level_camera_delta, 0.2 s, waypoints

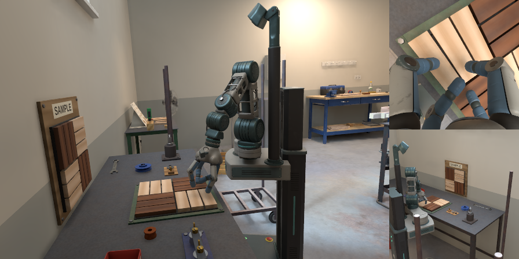R 11 407 950, -27 95 -11, -38 0 93, 80, tips 0 -50 158, 41 0 158, 0 49 157, 13 0 136. Base. Camera 467, -1 19 98, 100 6 0

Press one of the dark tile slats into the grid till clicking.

R492497518499481503501t500500500i500500500m500501500r500500500 B500500500
